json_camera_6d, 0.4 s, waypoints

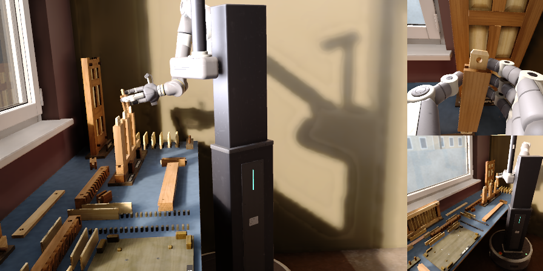R -399 -190 2093, -97 22 10, 5 -20 98, 39, tips 0 -30 175, 30 27 178, 0 32 178, -30 29 178. Base. Camera 529, -4 -98 -21
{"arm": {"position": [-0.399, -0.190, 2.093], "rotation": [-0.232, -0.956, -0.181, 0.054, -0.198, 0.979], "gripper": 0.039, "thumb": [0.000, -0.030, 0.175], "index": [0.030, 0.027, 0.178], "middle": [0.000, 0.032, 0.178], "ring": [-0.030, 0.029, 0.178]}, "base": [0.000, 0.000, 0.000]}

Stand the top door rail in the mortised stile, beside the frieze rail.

{"arm": {"position": [-0.352, -0.162, 2.057], "rotation": [-0.049, -0.953, -0.298, 0.012, -0.299, 0.954], "gripper": 0.024, "thumb": [0.000, -0.008, 0.168], "index": [0.030, 0.018, 0.176], "middle": [0.000, 0.016, 0.174], "ring": [-0.030, 0.016, 0.175]}, "base": [0.000, 0.000, 0.000]}
